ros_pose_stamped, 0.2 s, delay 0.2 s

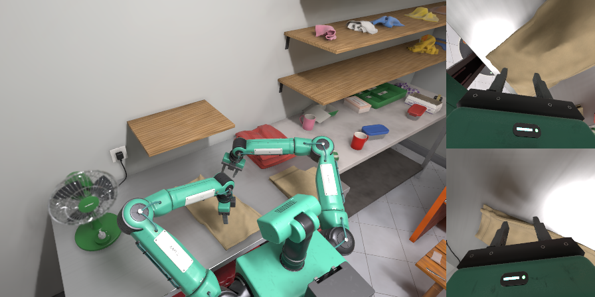R 672 -115 960, 26 13 -96, -65 -71 -27, 54. L 426 36 966, -1 -8 -100, 82 -57 4, 57. Base. Camera -277 445 1974, 69 -38 -61, -48 -88 1
right_pose: {position: {x: 0.6725, y: -0.1154, z: 0.9603}, orientation: {x: -0.919, y: 0.367, z: -0.101, w: 0.108}}
right_gripper: {position: 0.0543}
left_pose: {position: {x: 0.4259, y: 0.0357, z: 0.9663}, orientation: {x: 0.885, y: 0.464, z: -0.024, w: 0.035}}
left_gripper: {position: 0.0571}
base: {forward: 0.0000, left: 0.0000, turn_left: 0.000}

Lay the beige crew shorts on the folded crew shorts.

right_pose: {position: {x: 0.6389, y: -0.1213, z: 0.9588}, orientation: {x: -0.868, y: 0.481, z: -0.028, w: 0.121}}
right_gripper: {position: 0.0583}
left_pose: {position: {x: 0.4586, y: 0.0916, z: 0.9609}, orientation: {x: 0.814, y: 0.574, z: -0.049, w: 0.074}}
left_gripper: {position: 0.0601}
base: {forward: 0.0000, left: -0.0001, turn_left: 0.000}
